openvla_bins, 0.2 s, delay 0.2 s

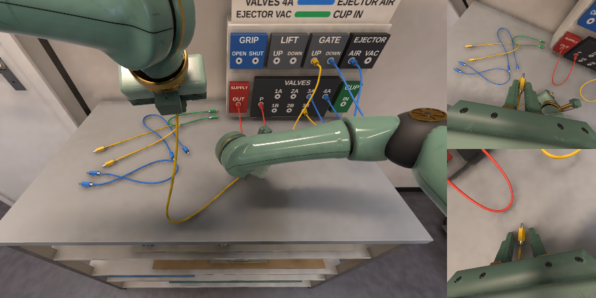R 89 55 571, 29 22 93, 86 36 -35, 31. L -92 -83 361, -10 15 98, 98 -13 12, 13. Base. Head 0 46. Camera 1287, 0 -69 -72

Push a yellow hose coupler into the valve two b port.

128 129 128 128 128 128 0 128 128 128 128 128 128 0 128 128 128 128 128
